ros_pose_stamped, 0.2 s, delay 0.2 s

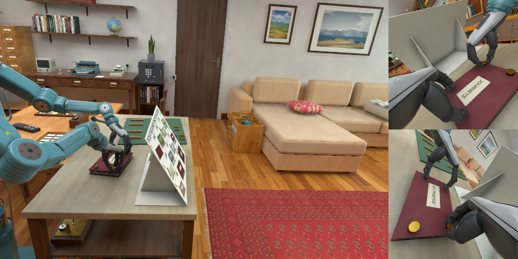R 492 -150 841, -1 0 -100, 95 31 -1, 10, tips 14 34 124, 24 58 126, 6 60 125. L 552 -7 842, -21 -27 -94, -66 74 -6, 59, tips 18 -10 124, 21 -83 125, 5 -84 125. Base. Camera 293 -1109 1388, 49 79 -36, 86 -51 6
right_pose: {position: {x: 0.4923, y: -0.1498, z: 0.8414}, orientation: {x: -0.588, y: -0.809, z: 0.001, w: 0.003}}
right_gripper: {position: 0.0099}
right_thumb: {thumb_x: 0.0142, thumb_y: 0.0340, thumb_z: 0.1241}
right_index: {index_x: 0.0240, index_y: 0.0583, index_z: 0.1258}
right_middle: {middle_x: 0.0056, middle_y: 0.0595, middle_z: 0.1248}
left_pose: {position: {x: 0.5517, y: -0.0073, z: 0.8418}, orientation: {x: 0.345, y: -0.922, z: 0.091, w: 0.149}}
left_gripper: {position: 0.0587}
left_thumb: {thumb_x: 0.0181, thumb_y: -0.0101, thumb_z: 0.1240}
left_index: {index_x: 0.0212, index_y: -0.0834, index_z: 0.1255}
left_middle: {middle_x: 0.0051, middle_y: -0.0843, middle_z: 0.1252}
base: {forward: 0.0000, left: 0.0000, turn_left: 0.000}

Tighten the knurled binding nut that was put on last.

right_pose: {position: {x: 0.4944, y: -0.1505, z: 0.8415}, orientation: {x: -0.885, y: -0.466, z: 0.001, w: -0.002}}
right_gripper: {position: 0.0000}
right_thumb: {thumb_x: 0.0175, thumb_y: 0.0522, thumb_z: 0.1175}
right_index: {index_x: 0.0221, index_y: 0.0492, index_z: 0.1216}
right_middle: {middle_x: 0.0055, middle_y: 0.0515, middle_z: 0.1212}
left_pose: {position: {x: 0.5502, y: -0.0054, z: 0.8350}, orientation: {x: 0.346, y: -0.922, z: 0.088, w: 0.150}}
left_gripper: {position: 0.0586}
left_thumb: {thumb_x: 0.0153, thumb_y: -0.0100, thumb_z: 0.1241}
left_index: {index_x: 0.0211, index_y: -0.0836, index_z: 0.1255}
left_middle: {middle_x: 0.0045, middle_y: -0.0833, middle_z: 0.1249}
base: {forward: 0.0002, left: 0.0001, turn_left: 0.000}
